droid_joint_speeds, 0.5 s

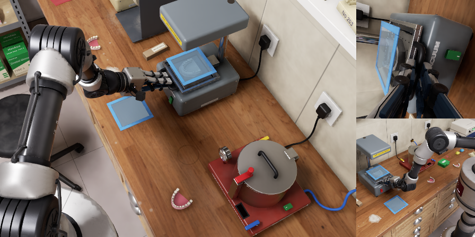R joints -12 72 90 -112 53 70, 666 -58 127, 62 -62 -48, -34 33 -88, 9. Torso joints 300. Camera -80 -309 1166, 51 13 -85, 29 -96 3

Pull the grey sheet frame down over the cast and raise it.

[0.00, -0.41, 0.23, 0.13, -0.06, -0.20, 1.00, 0.001]
